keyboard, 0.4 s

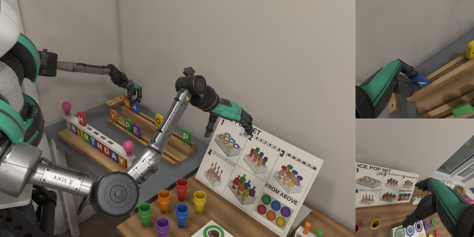R 160 591 862, 9 99 14, 97 -12 20, 96, tips 15 -12 123, 21 106 124, 4 106 125, -13 107 122, -28 104 102. L -191 885 1508, -1 100 -1, -70 -1 -72, 7, tips 15 -35 124, 24 -57 126, 6 -57 126, -10 -40 62, -21 -40 56. Base. Camera 993, 1 54 84, 100 -2 0

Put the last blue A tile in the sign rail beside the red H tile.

L> a1 r54 s1 q1 x7 ring 0 0 -3 little 0 0 -2
